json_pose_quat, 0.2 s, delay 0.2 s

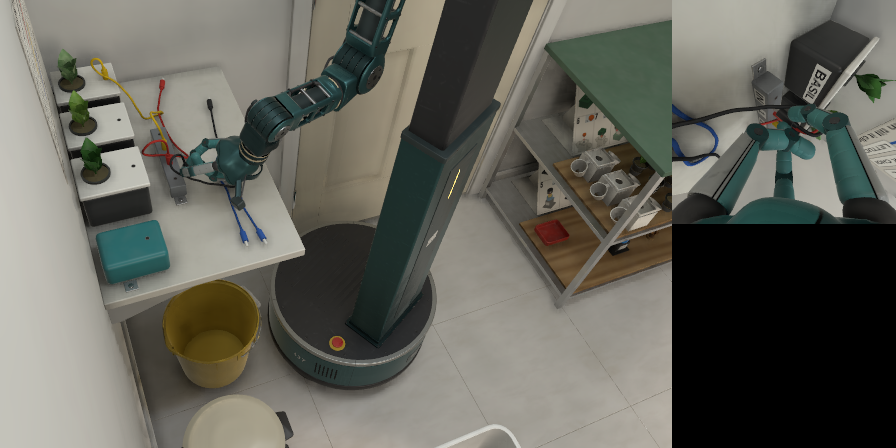R 232 418 74, 76 38 -53, 49 19 85, 18, tips 0 27 116, 13 7 152, -9 5 149. Base. Camera -451 998 1060, 30 -54 -79, -78 -61 12
{"arm": {"position": [0.232, 0.418, 0.074], "rotation": [0.246, 0.476, 0.733, 0.419], "gripper": 0.018, "thumb": [0.000, 0.027, 0.116], "index": [0.013, 0.007, 0.152], "middle": [-0.009, 0.005, 0.149]}, "base": [0.000, 0.000, 0.000]}

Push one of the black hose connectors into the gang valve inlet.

{"arm": {"position": [0.254, 0.432, 0.073], "rotation": [0.263, 0.492, 0.726, 0.403], "gripper": 0.003, "index": [-0.005, -0.003, 0.140], "middle": [0.008, -0.004, 0.137]}, "base": [0.000, 0.000, -0.001]}
